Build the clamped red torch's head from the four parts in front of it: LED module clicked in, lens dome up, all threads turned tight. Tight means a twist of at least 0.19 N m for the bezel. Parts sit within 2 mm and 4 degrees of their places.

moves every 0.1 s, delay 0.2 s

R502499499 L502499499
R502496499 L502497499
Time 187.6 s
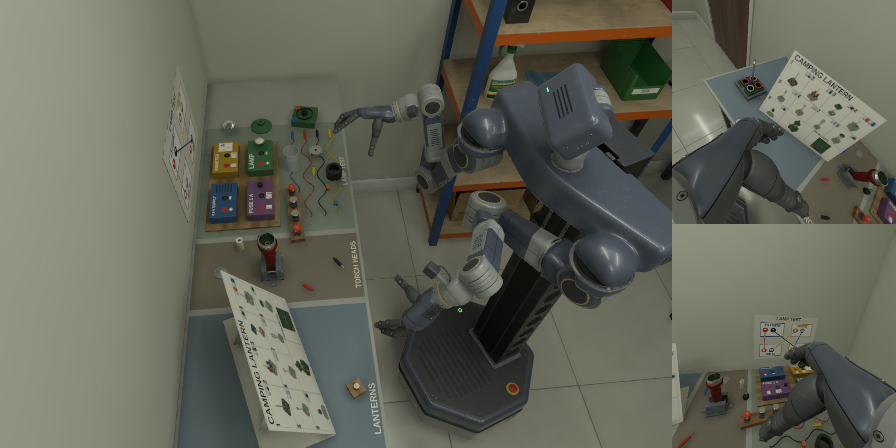C554 R510752511448576462417464542096t515488623i521606624m504606625r487607622l472604602e575798521 L529764390444559558538456581096t515512623i521394624m504394625r487393622l472396602e593754448

R501490500e500491500 L501490500e500491500
R501482500e501483498 L501482500e501483500
R502476499e500477501 L502476499e500477500
R502473499e497475506 L502474499e498476500
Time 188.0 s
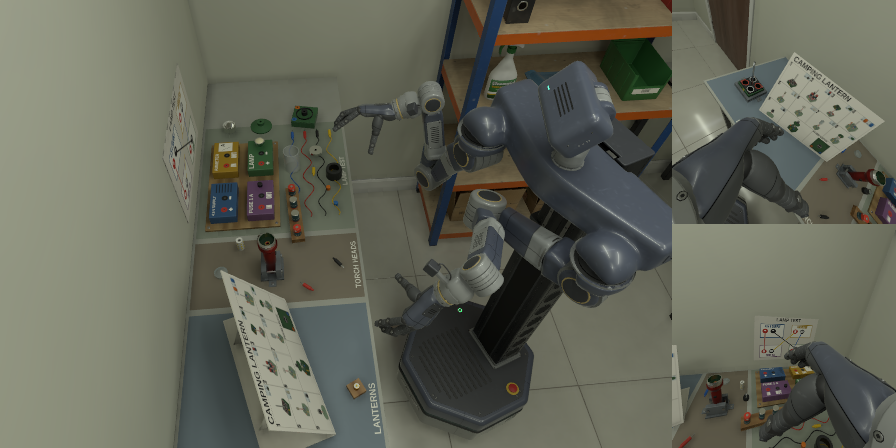C554 R510747511448576462416464542096t515488623i521606624m504606625r487607622l472604602e575794521 L529759390444559558538456581096t515512623i521394624m504394625r487393622l472396602e592750448

R502475500e497477504 L501476499e499478500
R502479500e500480499 L501480499e500480500
R501481499e502482497 L502481499e501481500
R501485499e504485492 L502485500e503483501
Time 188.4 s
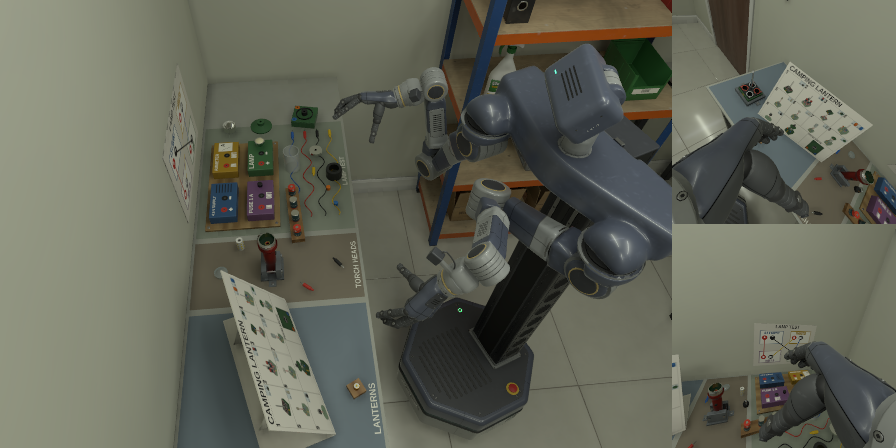C554 R510736511448576462416464542096t515488623i521606624m504606625r487607622l472604602e574783523 L529748390444559558538456581096t515512623i521394624m504394625r487393622l472396602e592740448

R502492499e504493492 L502493500
Re502499497
hold
hold
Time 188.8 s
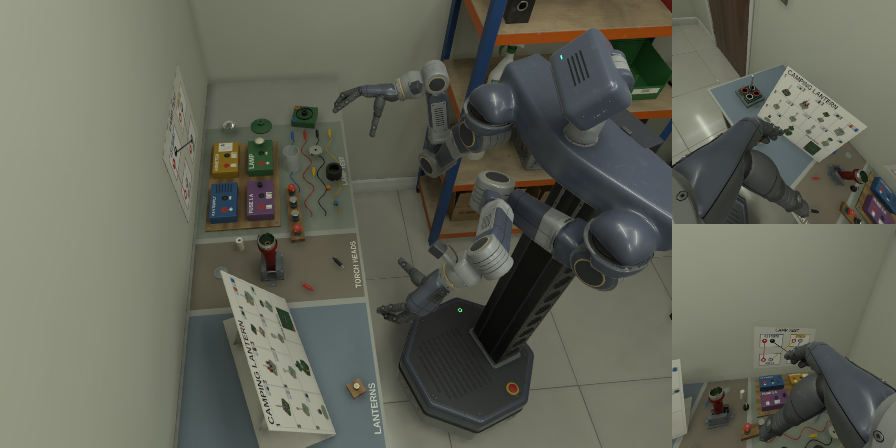C554 R510733511448576462417464542096t515488623i521606624m504606625r487607622l472604602e576780520 L529745390444559558538456581096t515512623i521394624m504394625r487393622l472396602e593735448

hold
hold
B501496502
B503488506
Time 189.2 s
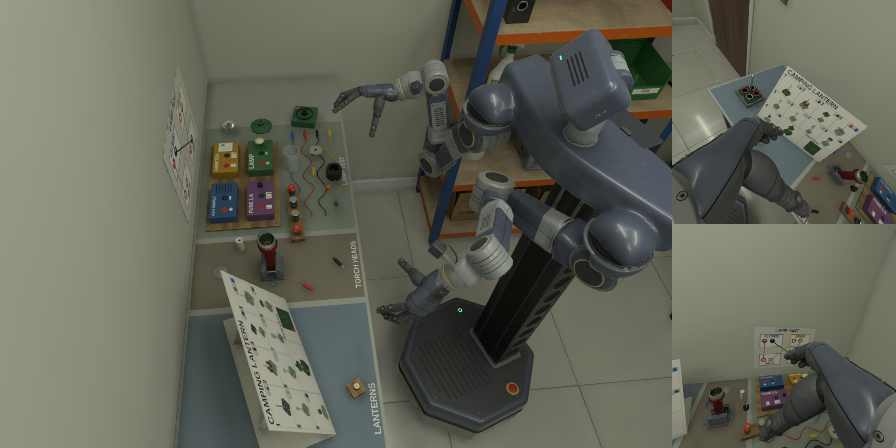C554 R510733511448576462416464542096t515488623i521606624m504606625r487607622l472604602e575779521 L529745390444559558538456581096t515512623i521394624m504394625r487393622l472396602e593735449

B505479510
B507470514
B510462517
B512456520
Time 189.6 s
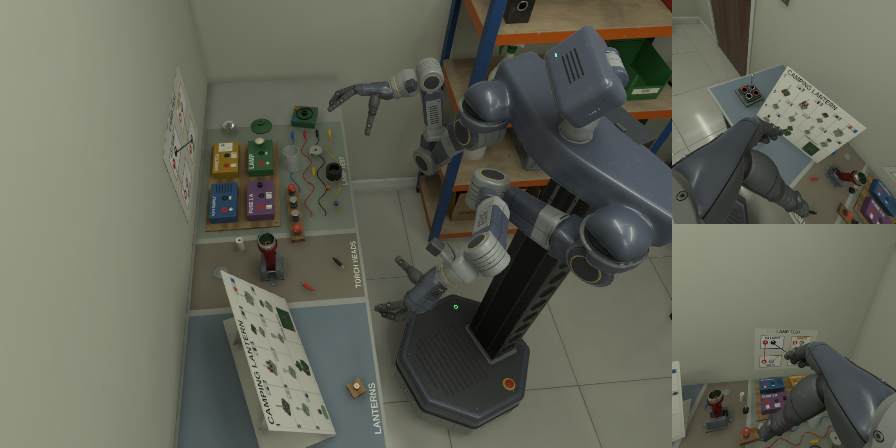C554 R504732513449576461415464539096t515488623i521606624m504606625r487607622l472604602e568779526 L526745393442559557536456582096t515512623i521394624m504394625r487393622l472396602e587735454

B513451523
B514447526
B515444527
B515443527
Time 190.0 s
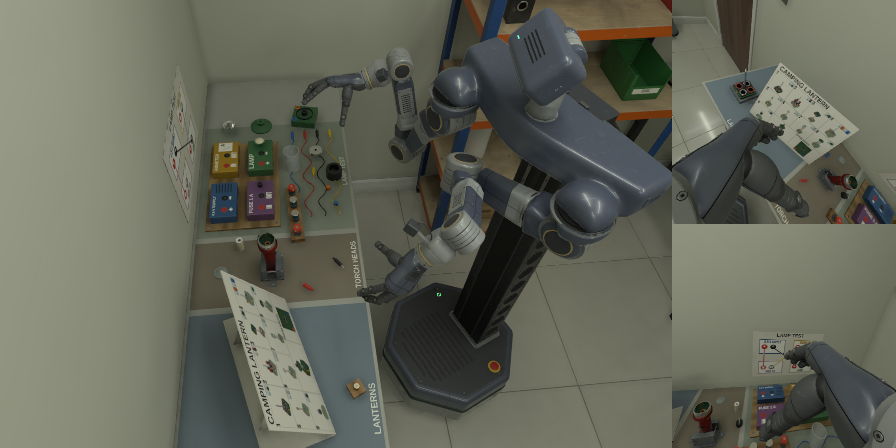C554 R481733523452576456412464532096t515488623i521606624m504606625r487607622l472604602e548779538 L513745405438559552529456585096t515512623i521394624m504394625r487393622l472396602e572735468

B515443527
B515445526
B514448525
B512452523
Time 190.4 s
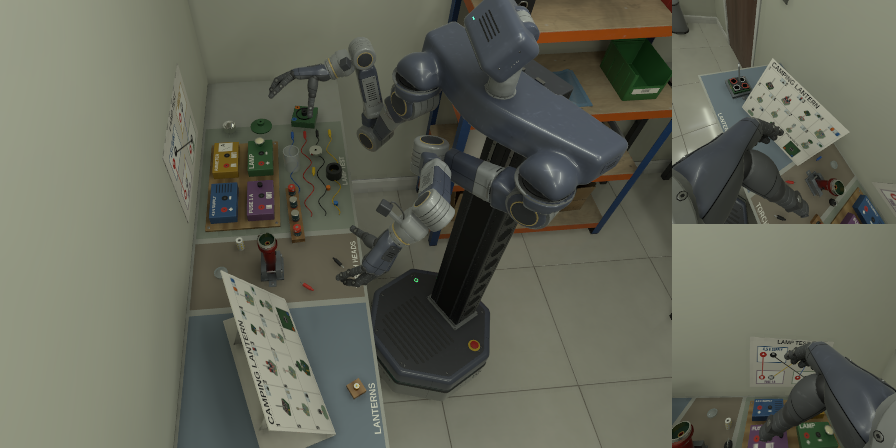C554 R461733530456576453410464526096t515488623i521606624m504606625r487607622l472604602e523779551 L501745415435559547523456587096t515512623i521394624m504394625r487393622l472396602e553735483

L503499498 B510458520
B509465517
B507473513
B505481509
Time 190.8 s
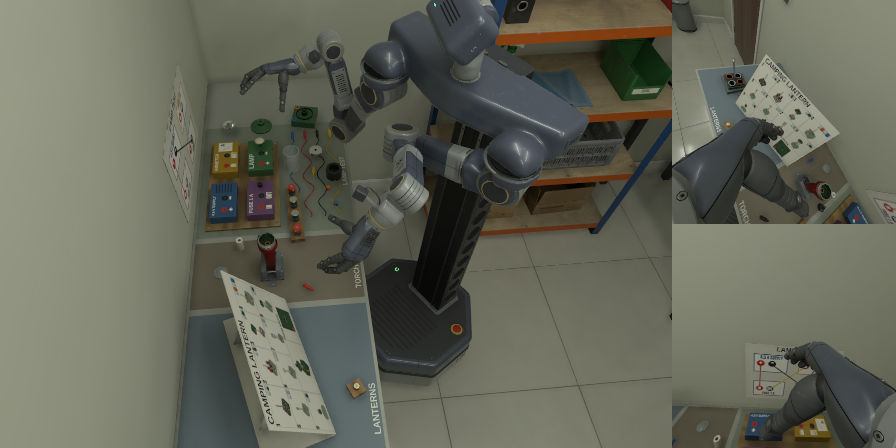C554 R443733534459576450409464520096t515488623i521606624m504606625r487607622l472604602e504779559 L491745422432559543517456588096t515512623i521394624m504394625r487393622l472396602e538735493

B502490505
hold
hold
hold
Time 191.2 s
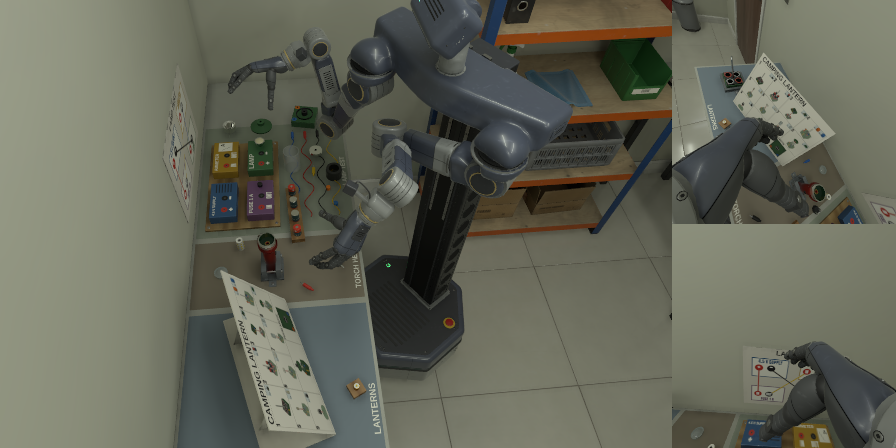C554 R439733535460576449408464518096t515488623i521606624m504606625r487607622l472604602e499779561 L488745423431559541515456589096t515512623i521394624m504394625r487393622l472396602e534735496

hold
hold
hold
hold
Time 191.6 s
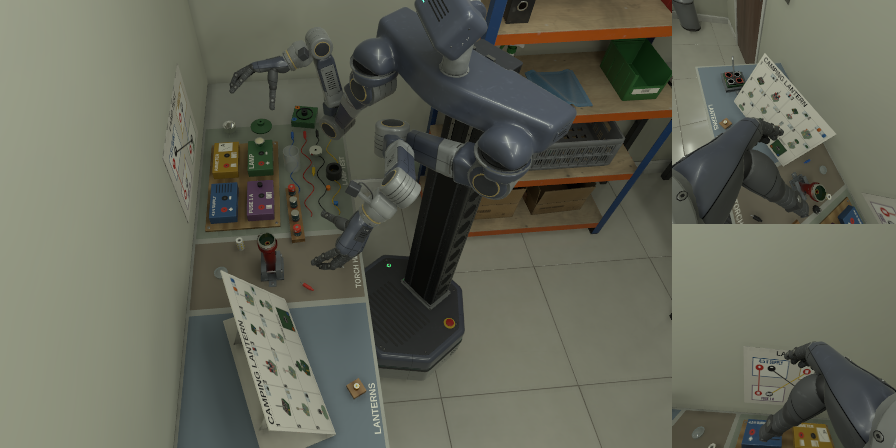C554 R438733535460576449408464519096t515488623i521606624m504606625r487607622l472604602e499779561 L488745423431559541516456589096t515512623i521394624m504394625r487393622l472396602e534735496

hold
hold
hold
hold
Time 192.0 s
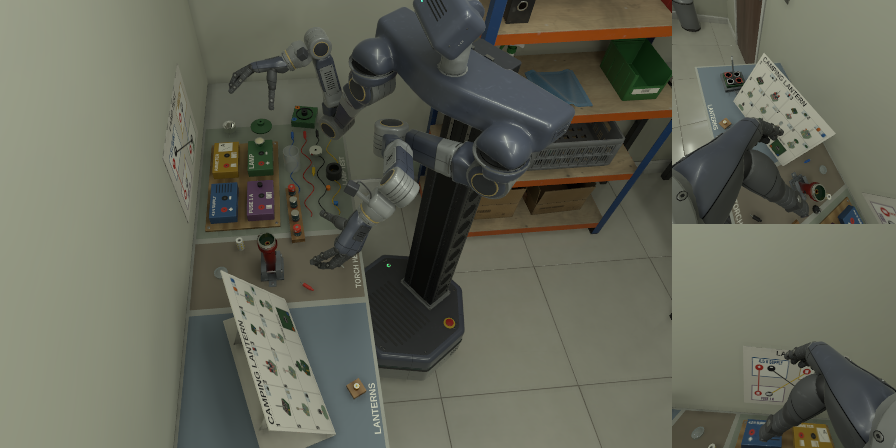C554 R439733535460576450409464518096t515488623i521606624m504606625r487607622l472604602e499779561 L488745423431559541516456589096t515512623i521394624m504394625r487393622l472396602e534735496

Li501500500r500508501l500501501
Li502500500m501500500r500538496l502520507
Lm502500500r502563471l505552498
Li502500500r502554450l507562471
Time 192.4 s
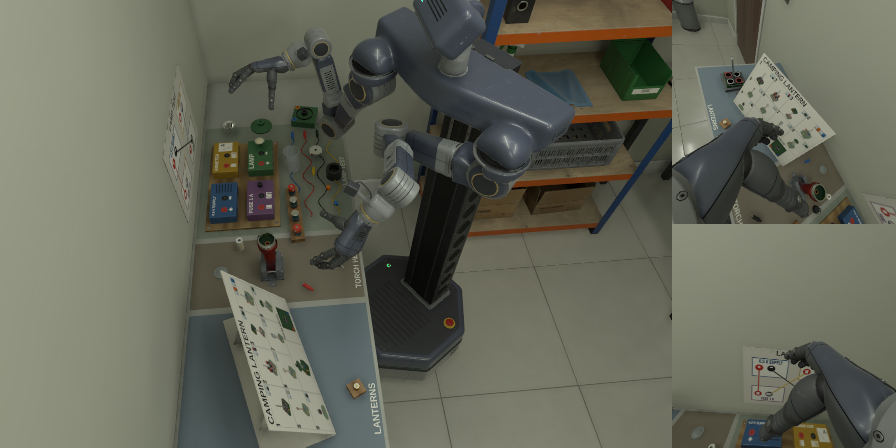C554 R438733535460576449409464518096t515488623i521606624m504606625r487607622l472604602e499779561 L488745423431559541516456589096t515512623i522395624m504394625r487407623l472401605e534735496

Lr502527451l505541452
Lr501505473l502514462
Ll500500482
Lr500499497
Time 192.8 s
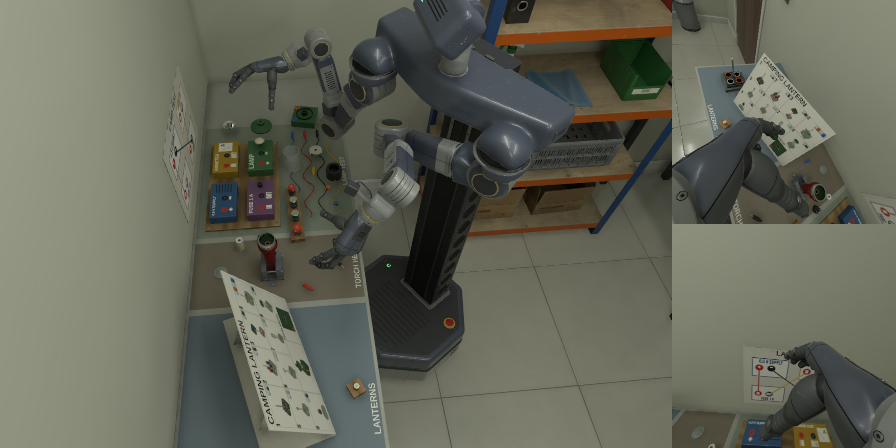C554 R439733535460576450409464518096t515488623i521606624m504606625r487607622l472604602e499779561 L488745423431559541516456589096t515512623i524395624m506394625r490460569l478462565e534735496

Rt505503501i500503499 Ll501500498
Rt534524502i501513494m500508499r500503499 Ll501499499
Rt557554489i503522488m500522494r499512496l498504497
Rt553580469i505532477m500535486r497525488l494507495
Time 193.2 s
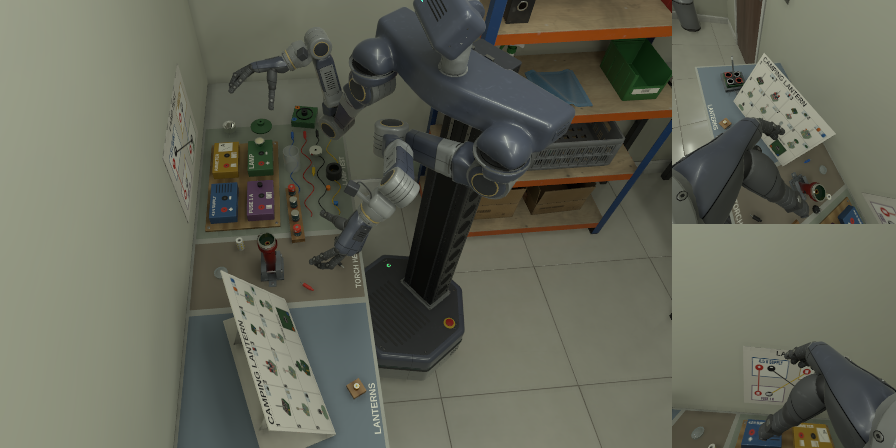C554 R439733535460576449409464518096t536500625i522613621m504611625r487608621l472604602e499779561 L488745423431559541516456589096t515512623i524395624m506394625r490460566l479461560e534735496

Rt515588454i504525479m500532484r496528484l491513489
Rt485566461i503515486m501521486r497519486l490516486
Rm501512489r498510491l494511489
Rt488510495i501501499m500505495
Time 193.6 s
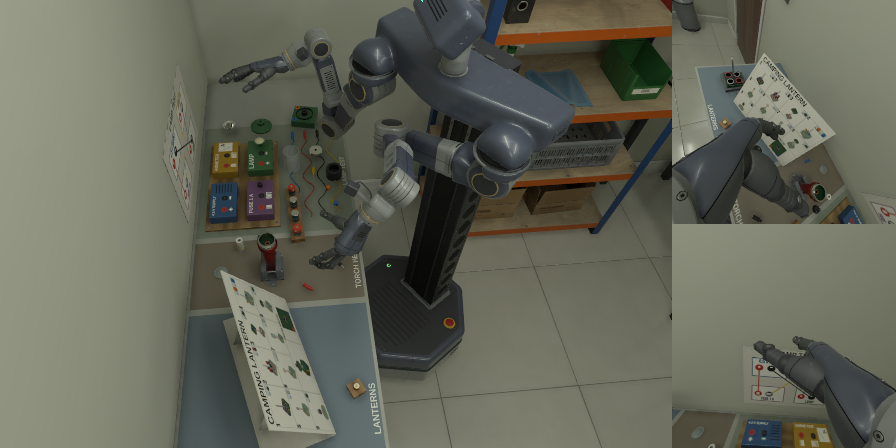C554 R439733535460576449409464518038t572590582i526639602m504646609r484637606l464615595e499779561 L488745423431559541516456589096t515512623i524395624m506394625r490459566l479461560e534735496

Rt496497506i501496504m500483512r500492506l499501499
Rt493489513i502487512m500425520r502452520l502478512
Rt484484516i503481515m501394484r506408498l510436507
Rt478481514i502476515m501414448r507411452l516421475
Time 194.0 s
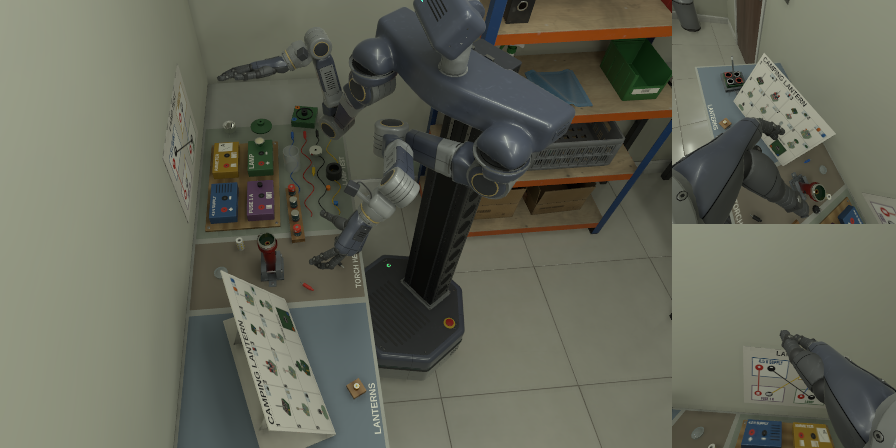C554 R439733535460576450409464518018t557597583i528636606m504625621r484625613l462614595e499779561 L488745423431559541516456589096t515512623i524395624m506394625r490459566l479461560e534735496

Rt481489506m501462446r504449438l512446453
Rt490496499i499489505l507483458
Rt497498499l503500482
Rt500497501m500501494r500500497l501501495
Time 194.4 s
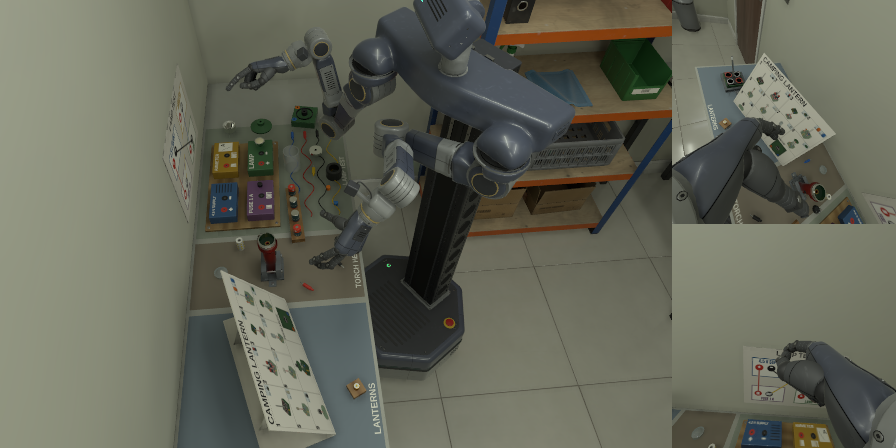C554 R439733535460576450409464518000t533581594i529611621m505539569r490538561l477537558e499779561 L488745423431559541516456589096t515512623i524395624m506394625r490459566l479461560e534735496

Rl501500498 L502500500499501500500t500492501i500511501m500508500
Rt499498501r500500499 L502501499497502499500t500488501i500515501m500512500
L503507495494504498500t500488501i500513500m500512500
L505515488492507497500t500488500i500511500m500512500
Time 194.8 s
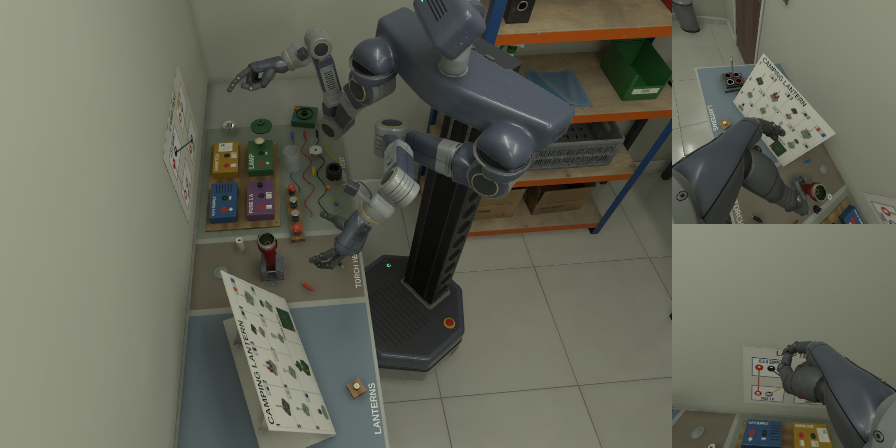C554 R439733535460576450409464518000t533578595i529610622m506540564r490537559l478537555e499779561 L488746423433561541517459590082t515503624i524407626m506403625r490459566l479461560e535736496

L509523481491509496500t500487500i500512500m500512500
L512530474490511495500t500487500i500512500m500512500
L514533469490511494500t500488500i500512500m500512500
L515533466490511494500t500489500i500512500m500512500
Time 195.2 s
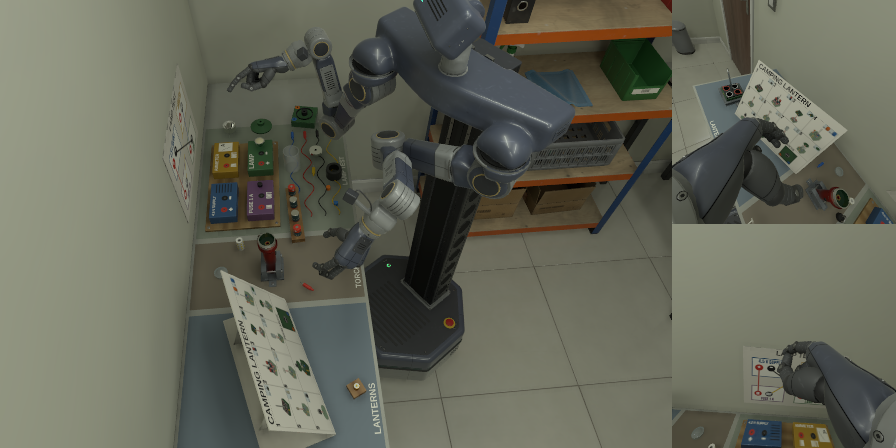C554 R439733535460576449409464518000t533578595i529610622m506540564r490537559l478537555e499779561 L491756415442570541527469591057t515490624i524420625m506416625r490459566l479461560e532744488

L515533465490511495500t500490500i500505500m500512500
L515532466490510495500t500491500i500506500m500505500e498520470
L515531466491510494500t500497500i500503500m500505500e499518471
L515532466491510494500t500497500e502519470
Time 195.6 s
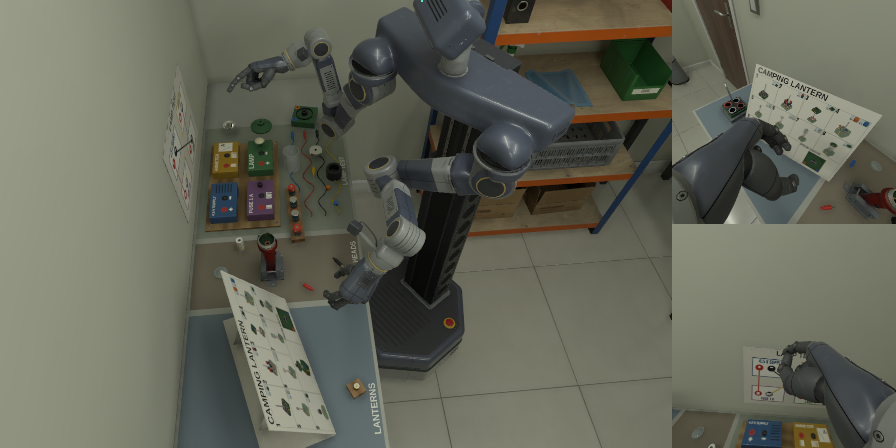C554 R439733535460576450409464518000t533578595i529610622m506540564r490537559l478537555e499779561 L499773398457582538541481589031t515476624i524431626m506430625r490459566l479461560e530754474

L515533467490510494500t500497499i500502499m500503499
L514533468489510494500t501489497i499506498m500506498r500500498l500500498
L514534469489511494500t500497500i500502500m500502500r501500500l500501500
L513536471489511494500t500494499i499503500m500503499r500500498l500500499
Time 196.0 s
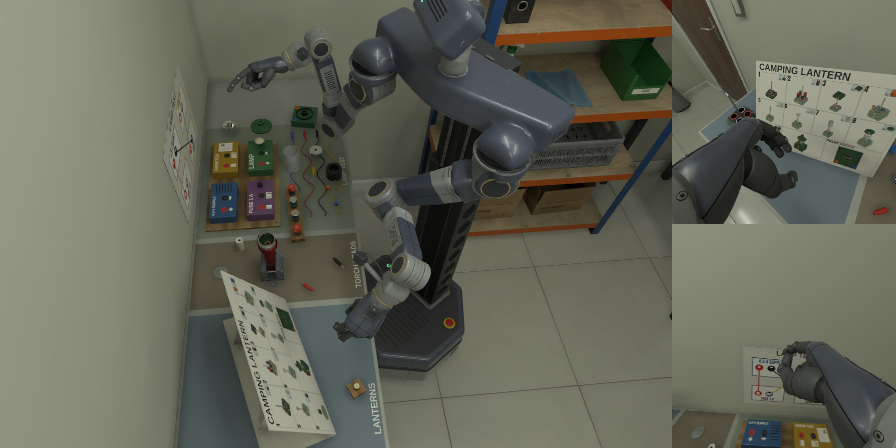C554 R439733535460576449409464518000t533578595i529610622m506540564r490537559l478537555e499779561 L504786385469590532553488584023t515472623i524435625m506434624r490459566l479461559e533763461

L511538474488511494500t499505501i500496501m501497501r500500501l500500501e516518487
L510540477488511494500t500504501e517517491
L509542481488510494500e520518495
L507543485487510494500e522519499
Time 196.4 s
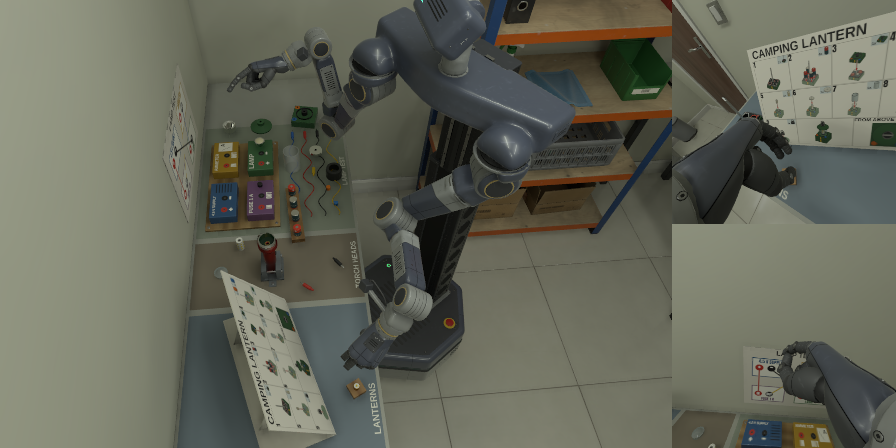C554 R439733535460576449409464518000t533578595i529610622m506540564r490537559l478537555e499779561 L510804372483597520566496575023t515472624i523434625m507433625r490460565l478461559e539771454

L505542490487510494500e523517502
L503539494489509495500e522515504
L502533497491507496500e519512504
L501524499493505497500e514508504
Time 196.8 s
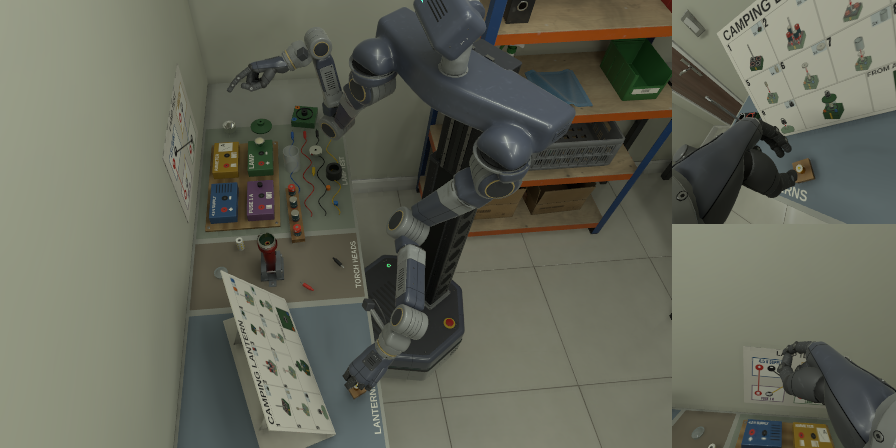C554 R439733535460576450409464518000t533578595i529610622m506540564r490537559l478537555e499779561 L512824366495600503577502563026t515474624i523432625m507433625r490460566l478461560e549778454

L500513501
L501505501498501500500
hold
hold
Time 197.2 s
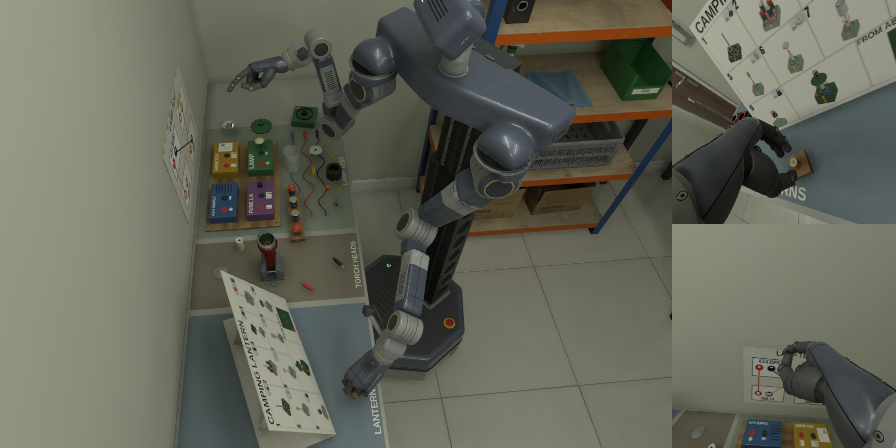C554 R439733535460576450409464518000t533578595i529610622m506540564r490537559l478537555e499779561 L512830366497600498580503560026t515474624i523432625m507433625r490460566l478461560e553781455

hold
hold
L501499500
hold
L502499500
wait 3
L499505500
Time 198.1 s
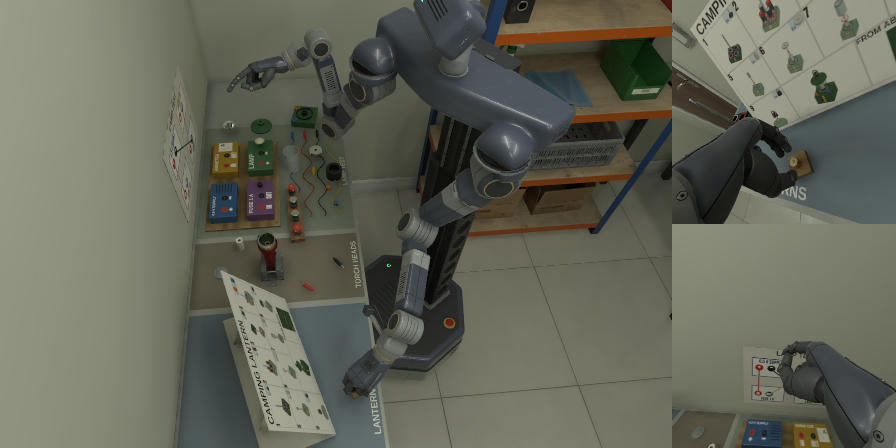C554 R439733535460576450409464518000t533578595i529610622m506540564r490537559l478537555e499779561 L513829366497600498580504560026t515474624i523432625m507433625r490460566l478461560e554781455

L498510499
L499512499
L500511500
L501506500
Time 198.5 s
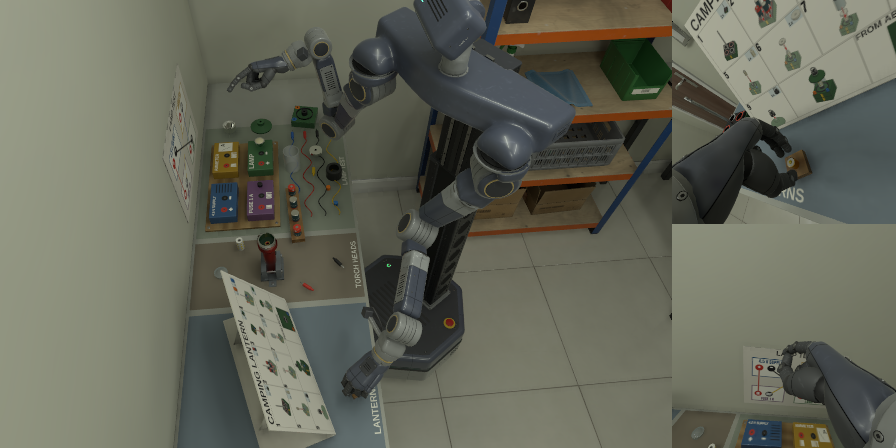C554 R439733535460576450409464518000t533578595i529610622m506540564r490537559l478537555e499779561 L512834366497600498580503560026t515474624i523432625m507433625r490460566l478461560e554781455

hold
L501500500
L501500501
hold
Lt500495500i500504500m500504500
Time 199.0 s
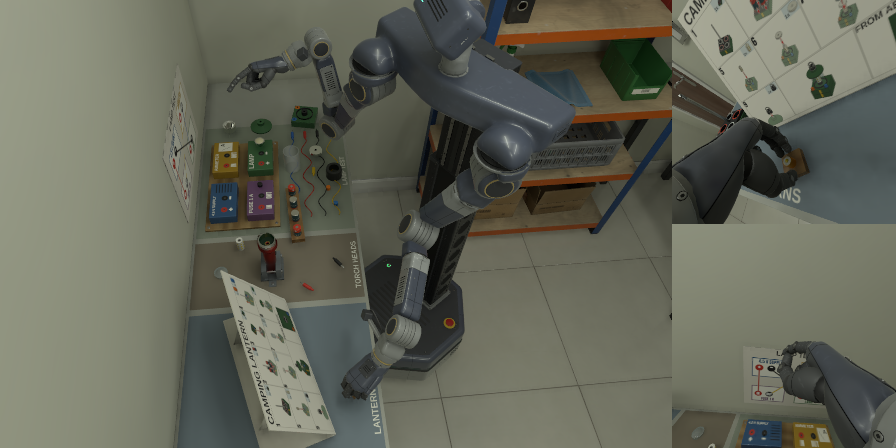C554 R439733535460576450409464518000t533578595i529610622m506540564r490537559l478537555e499779561 L512835366497600498580504560026t515474624i523432625m507433625r490460566l478461560e554781455

Lt500494500m500505500
L500499500i500505500
Lt500495500i500505500m500505500
Lt500496500i500505500m500505500
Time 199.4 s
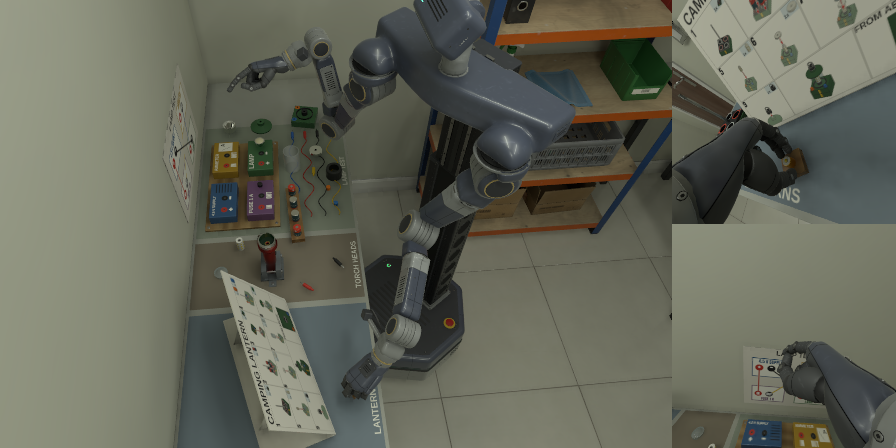C554 R439733535460576450409464518000t533578595i529610622m506540564r490537559l478537555e499779561 L512835366497600498580504560018t515469624i523436625m507436625r490460566l478461560e554781455

Lt500496500i500505500m500505500
Lt499500500i500505500m499500500
Li500505500
Lt500495499i500501500m500503499
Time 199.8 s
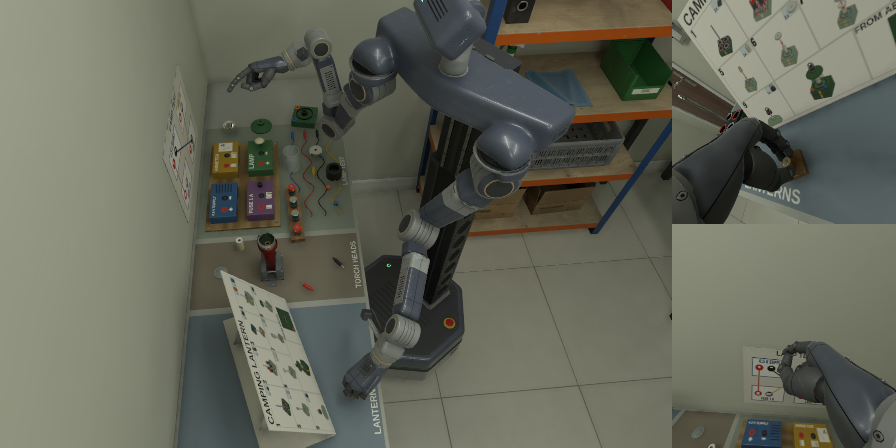C554 R439733535460576450409464518000t533578595i529610622m506540564r490537559l478537555e499779561 L511835366497600498580504560010t515466625i524442626m507440626r490460566l478461560e554781455

Lt501492498i500501499m500504499r500500498l501500498
Lt501493498i500500499r500500497
Li499502499m500504499l501500497
Lr500500497
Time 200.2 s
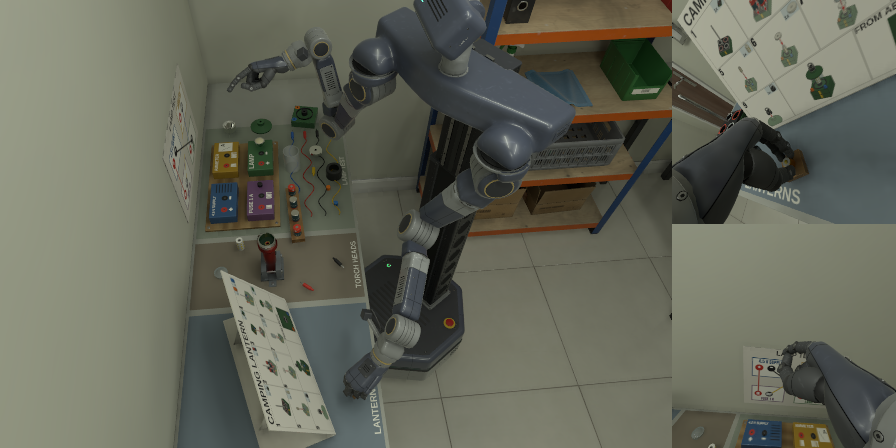C554 R439733535460576450409464518000t533578595i529610622m506540564r490537559l478537555e499779561 L511835366497600498580504560009t515465625i524442626m506440626r490460564l479461558e554781455

Ll500499498
hold
hold
R501500500501498499500 L502494500
R501500499502495498500 L501489501r500499499l500500499
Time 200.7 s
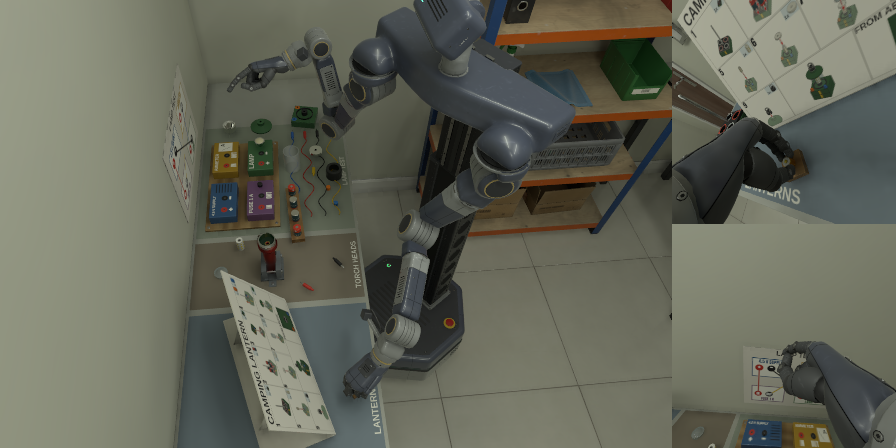C554 R439733535460576450409464518000t533578595i529610622m506540564r490537559l478537555e499779561 L511835366497600498580504560009t515465624i523442625m507441626r490460561l479460556e554781455

R501503497503492498500 L499486503500503500500
R500507495504489497500 L497486506501506500500t501494499r500499499
R499512491504487496500 L490484516501509500500e497498505
R499517487505486496500 L482482528500511500500m499504498r500500499e500499512
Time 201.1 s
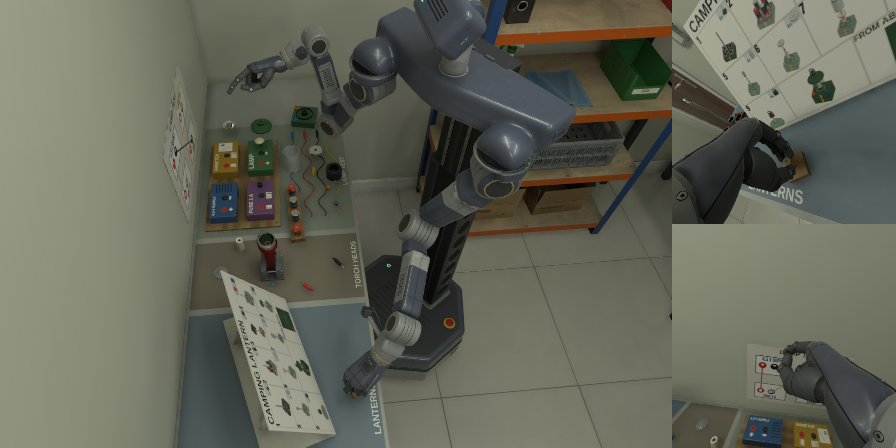C554 R439735533469580449406467506000t533578595i529610622m506540564r490537559l478537555e497778563 L511829367497600498582503557009t515465624i523442625m507441626r490459561l478460555e554781455

R500522483506485497500 L476481536500511500500e503500516
R501525481505485497500 L475482539500509500500t500493498i500503499e504499517
R501528479505485497500 L474483540501508500500l500500499e504498518
R501530476505484498500 L474484541501507500500e502497517
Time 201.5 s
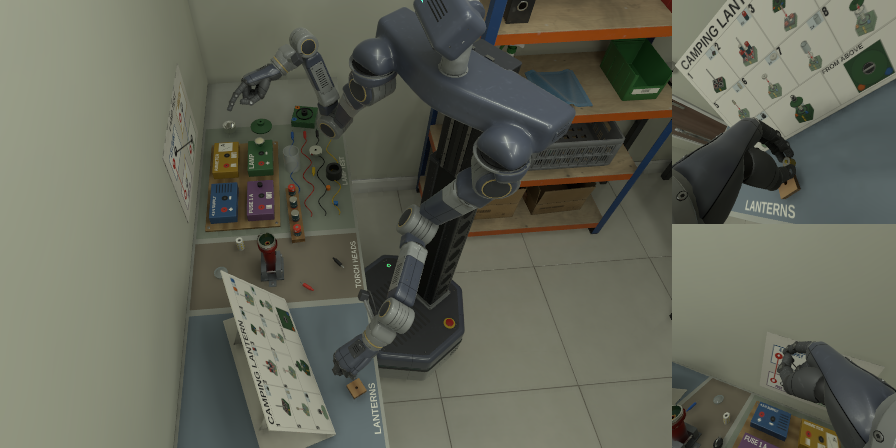C554 R438743527483585450405472485000t533578595i529610622m506540564r490537559l478537555e499780559 L502822380497600498590503544008t516465625i523442626m506441626r490459560l478460555e555781462

R502531474505484498500 L474484540500506500500r500499499e501496518
R503531474505485499500 L473484540500506501500e499495517
R504531475505484499500 L474483540501506501500e497493516
R505530475505484500500 L475483540501506500500e496492515
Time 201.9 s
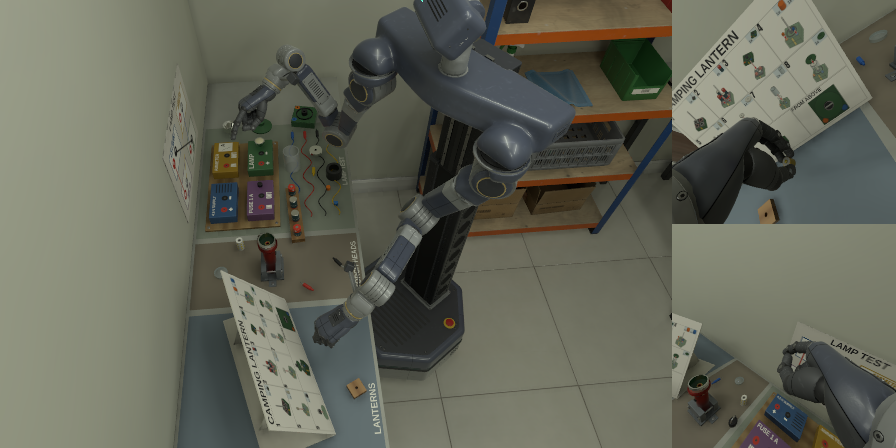C554 R439757517498589455411478460000t533578595i529610622m506540564r490537559l478537555e503784553 L490815398497600499594503535008t516465625i524443625m506441626r490458559l478460554e556779470

R506529475504484501500 L474483540500505500500e495491515
R507528475504484501500 L474483540500505500500e494490515
R507526476503485501500 L474482541500505500500e492489515
R507525478503484501500 L475481540500505500500e491488515
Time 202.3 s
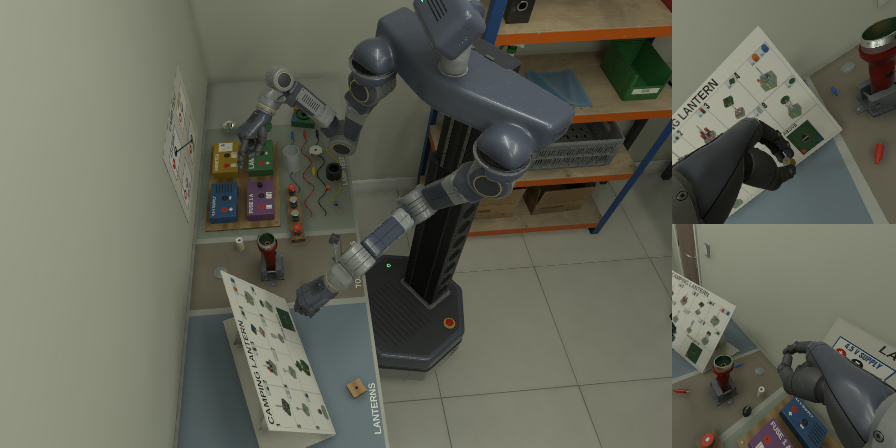C554 R441773504510592463426482435000t533578595i529610622m506540564r490537559l478537555e506786547 L476807418497600499597503526008t516465625i524443625m506441626r490458559l478460554e554776477

R508524480503484502500 L475481540500505500500e491486514
R508521482502484503500 L475481540501505500500e491485513
R507520484502484504500 L475481540501505501500e490485512
R507519486502484504500 L475481540500505501500e489484511
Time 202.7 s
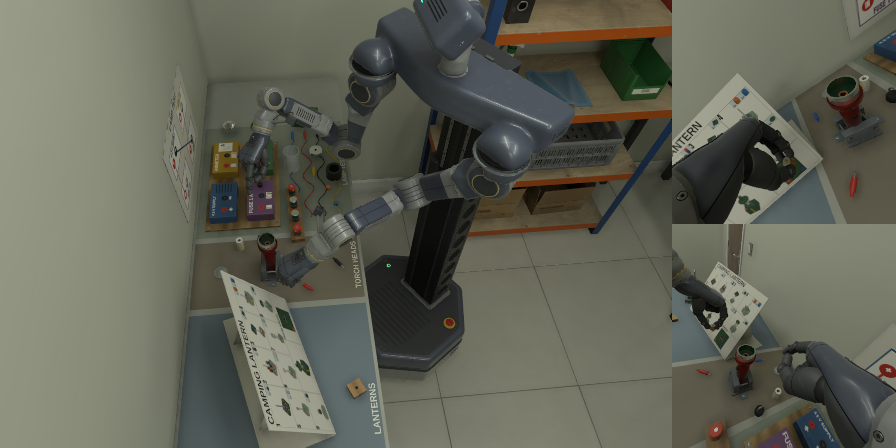C554 R444783497515594469442483420000t533578595i529610622m506540564r490537559l478537555e508787545 L465800434497600500598503520008t516465625i524443625m506441626r490458559l478460554e550770483

R507517488501484504500 L475482539500506501500e489483510
R506515491501485504500 L476484538500506500500
R505513494500487504500 L479489533500506500500
R504510496500488504500 L484495526500506501500
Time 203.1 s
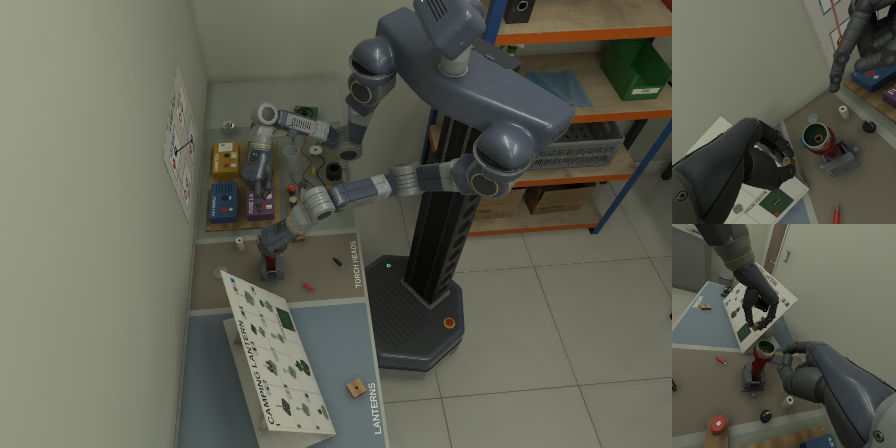C554 R447792491517596476467483407000t533578595i529610622m506540564r490537559l478537555e507787545 L452791453497600500599503510008t516465625i524443625m506441626r490458559l478460554e546762487

R503507498500491503500 L493504514500505501500
R502505499500494502500 L499510504
L502508499
Lt499494498m500504498
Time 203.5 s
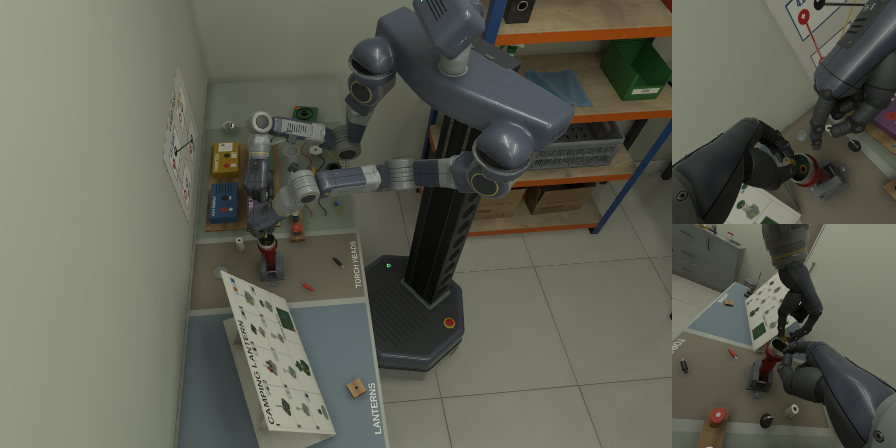C554 R447796490516596478481481404000t533578595i529610622m506540564r490537559l478537555e506787545 L447792461497600500600503503008t516465625i524443625m506441626r490458559l478460554e544761487

hold
hold
hold
L501499500
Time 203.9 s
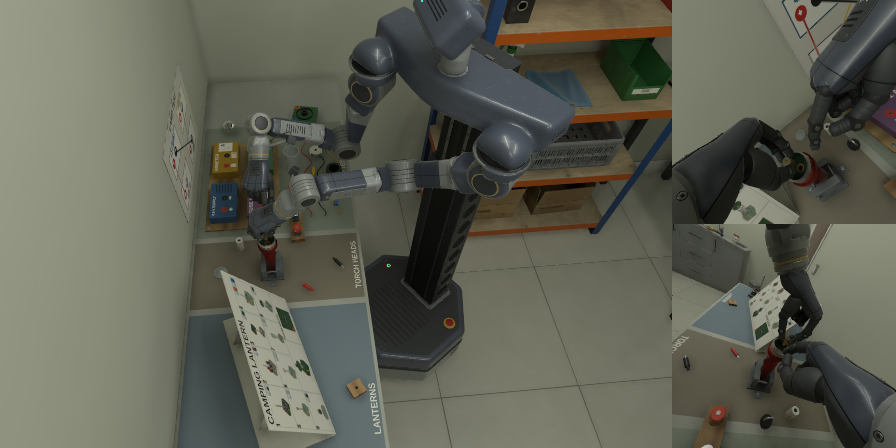C554 R447796489516596478482481403000t533578595i529610622m506540564r490537559l478537555e506787545 L447793460496600500600504503008t516465625i524443625m506441625r490458559l478460554e545762487

hold
R503499500
hold
hold
hold
